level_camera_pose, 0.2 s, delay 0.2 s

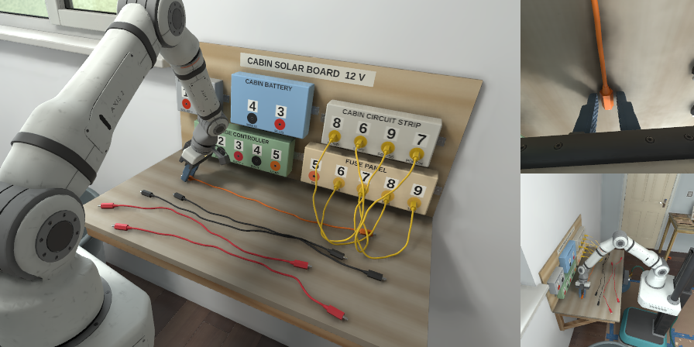R -200 532 942, -39 90 18, -43 0 -90, 24. Camera 547, 3 48 88, 100 -6 0
R450633485461590518457500410024

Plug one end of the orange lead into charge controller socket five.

R450633485461590518457500410000
